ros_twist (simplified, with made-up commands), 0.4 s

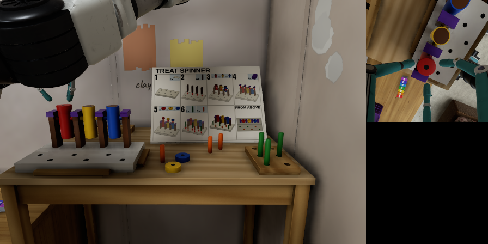R 404 -7 186, -1 -1 -100, -100 0 1, 57, tips 0 -35 200, 30 17 200, -30 17 199. Camera -298 -439 287, 97 9 -24, 9 -100 -1

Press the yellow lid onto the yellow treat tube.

twist: {linear: {x: -0.003, y: -0.016, z: 0.024}, angular: {x: 0.00, y: 0.00, z: 0.00}}
gripper: {position: 0.057}
thumb: {thumb_x: 0.000, thumb_y: 0.000, thumb_z: 0.000}
index: {index_x: 0.000, index_y: 0.000, index_z: 0.000}
middle: {middle_x: 0.000, middle_y: 0.000, middle_z: 0.000}
